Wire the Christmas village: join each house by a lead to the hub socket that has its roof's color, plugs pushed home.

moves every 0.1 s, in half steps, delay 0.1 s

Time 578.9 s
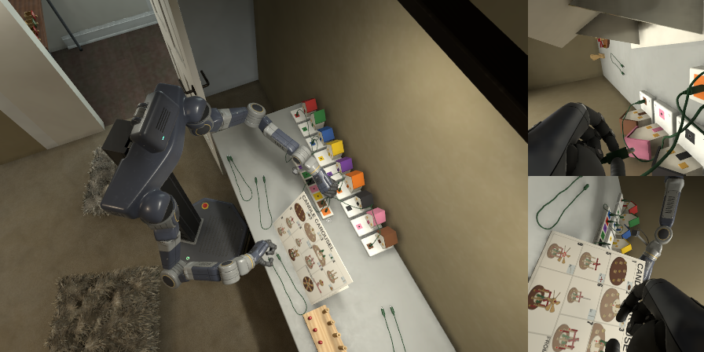C564 R507838325576565490514500599012t517528607i517566608m507544574r490540566l479539559e408847308 L580856406584555501498501600002t518466606i519444608m507455566r490458558l479460553e486822486

B542495501
B535495501
B525497500
B515498500
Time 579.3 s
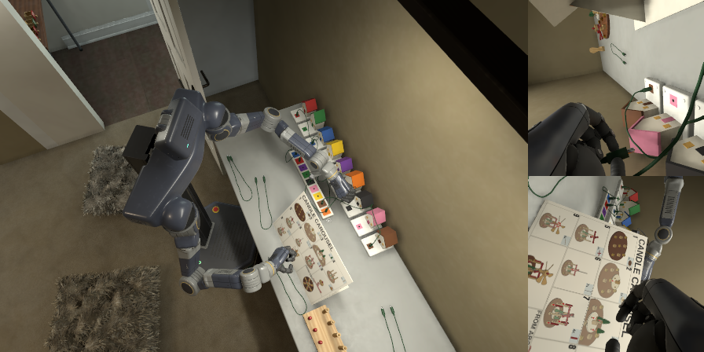C564 R524838319576565490513500599012t517528607i517566608m507544574r490540566l479539559e423847303 L596856400584555501498501600002t518466606i519444608m507455566r490458558l479460553e500822481

hold
hold
hold
hold
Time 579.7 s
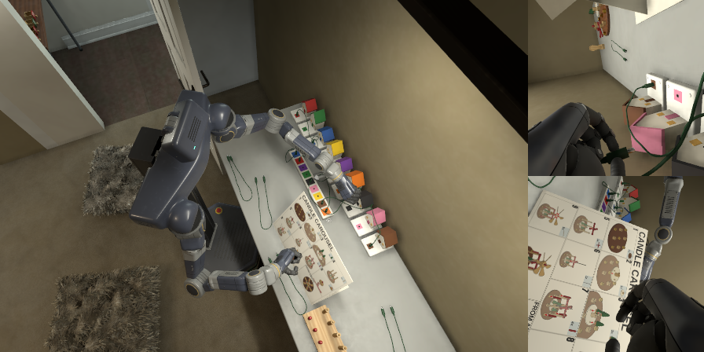C564 R525837319576564490513500599012t517528607i517566608m507544574r490540566l479539559e424847302 L598856400584554501498501600002t518466606i519444608m507455566r490458558l479460553e502822480

hold
hold
hold
hold
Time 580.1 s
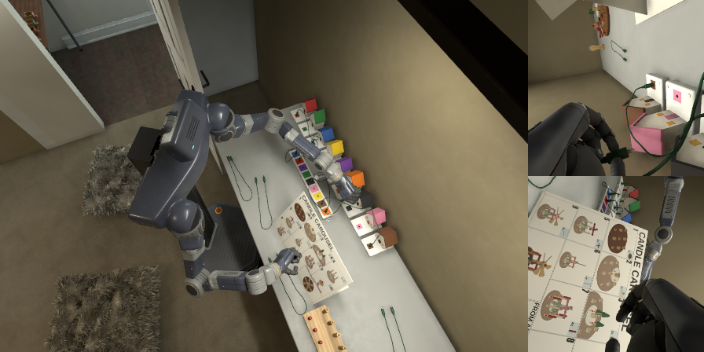C564 R526838318576565490513500599012t517528607i517566608m507544574r490540566l479539559e424847302 L598856400584555501498501600002t518466606i519444608m507455566r490458558l479460553e502822480

hold
hold
L506498496499502508500
L513494489497502516500
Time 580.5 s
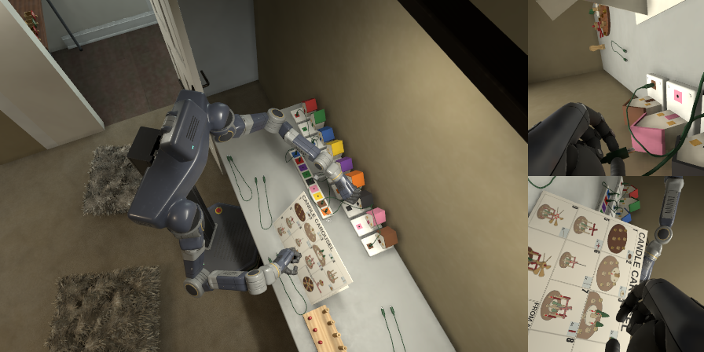C564 R526837319576564490513500599012t517528607i517566608m507544574r490540566l479539559e424847302 L598856400583555501498501600002t518466606i519444608m507455566r490458558l479460553e503820480

L523490480496504526500
L524496476494504531500
L505526490497502510500t500496498i500504498
L483564507501498484500
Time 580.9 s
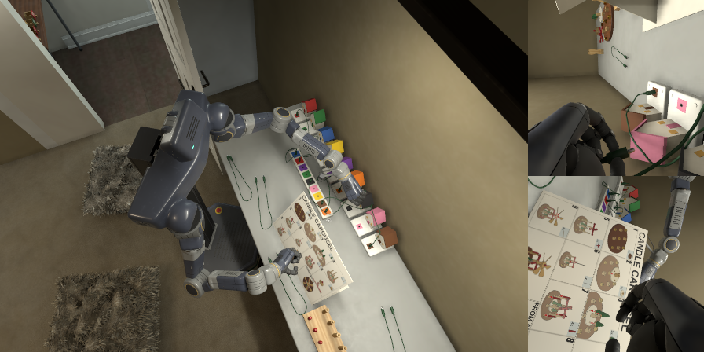C564 R526837318576564490513500599012t517528607i517566608m507544574r490540566l479539559e424847302 L603856395572569497500504600002t518466606i519444608m507455566r490458558l479460553e509816474

L471582520504496474500
L473578518504496474500
L483562511503498482500
L492544505e496506498
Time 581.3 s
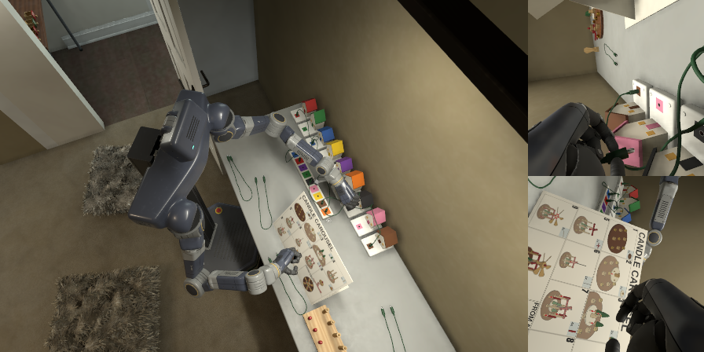C564 R525837319576564490513500599012t517528607i517566608m507544574r490540566l479539559e424847302 L598872399583556501498502600001t517466606i519444608m507455566r490458558l479460553e501827476

L498522502r500500501e506492500
hold
hold
hold
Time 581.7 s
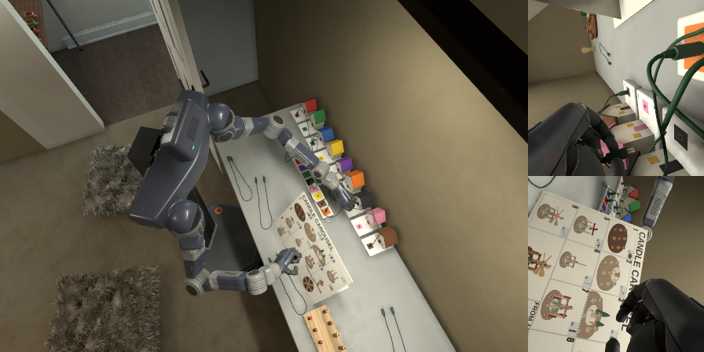C564 R526837318576564490513500599012t517528607i517566608m507544574r490540566l479539559e424847302 L598876399584555501498501600001t517466606i519444608m507455566r490458559l479460553e501827476

hold
hold
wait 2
L500512502e500504496
L500524502e495512490
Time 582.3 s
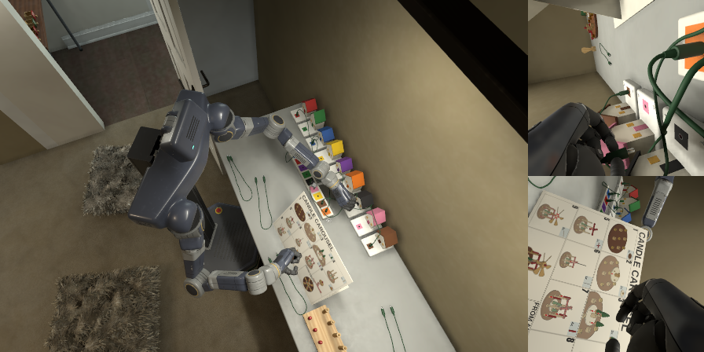C564 R526837319576564490513500599012t517528607i517566608m507544574r490540566l479539559e424847302 L598876399584555501498501600001t517466606i519444608m507455566r490458559l479460553e501827475

L500530502e495514486
L500532502e493518485
L500534500500500498500e488526479
L498538500
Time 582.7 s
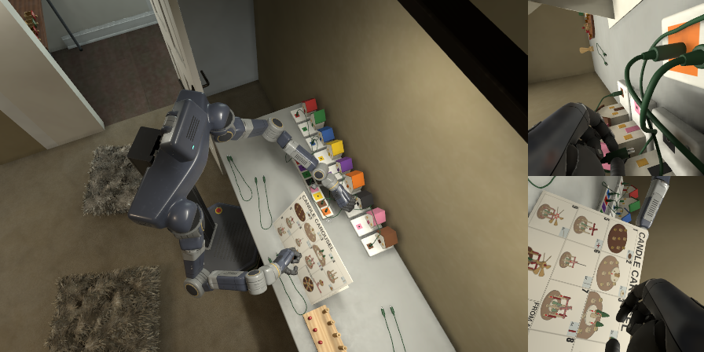C564 R526837319576564490513500599012t517528607i517566608m507544574r490540566l479539559e424847302 L598882399584555501498501600001t517466606i519444608m507455566r490458559l479460553e499832472

L500536502
L500534502500500500500
L498526502
L498520502
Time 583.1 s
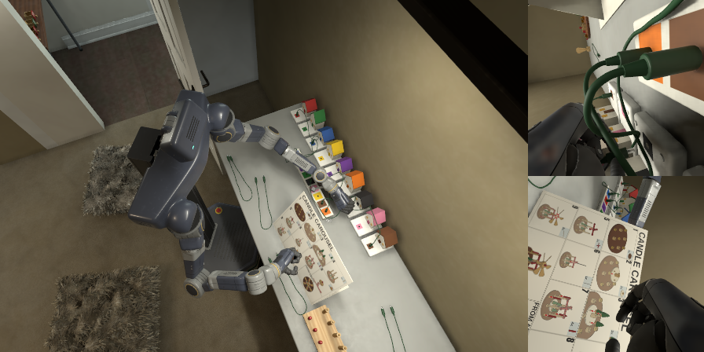C564 R526837319576564490513500599012t517528607i517566608m507544574r490540566l479539559e424847302 L598889399584555501498502600001t517466606i519444608m507455566r490458559l479460553e494839466

hold
hold
L500502500
hold
hold
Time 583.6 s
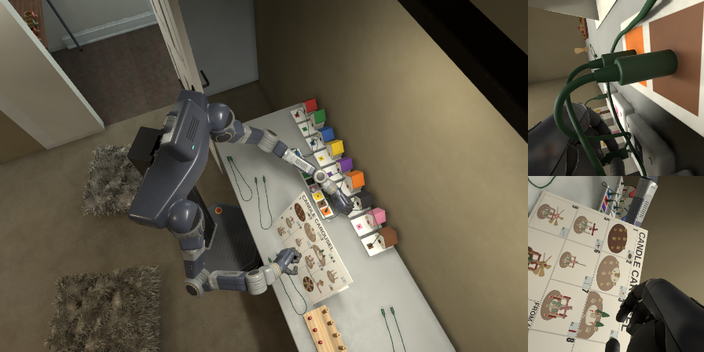C564 R526837318576564490513500599012t517528607i517566608m507544574r490540566l479539559e424847302 L598891399584555501498502600001t517466606i519444608m507455566r490458559l479460553e494840464

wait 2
L500506500
L500508500
L500510500
L500510502
